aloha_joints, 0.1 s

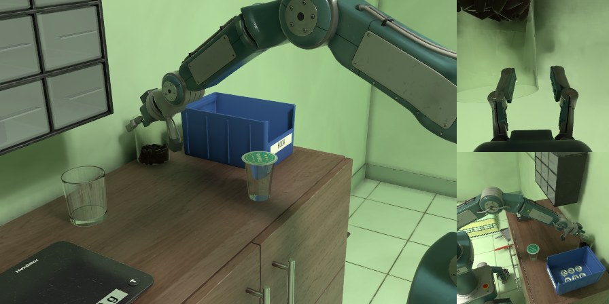R joints 15 59 65 -2 2 2, 804 -209 100, 78 -21 -58, 26 97 0, 36. Camera 77 693 489, 44 -81 -38, -88 -47 -2
[0.261, 1.021, 1.139, -0.031, 0.032, 0.035, 0.51]

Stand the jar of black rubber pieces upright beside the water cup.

[0.263, 1.020, 1.142, 0.028, 0.029, -0.024, 0.51]
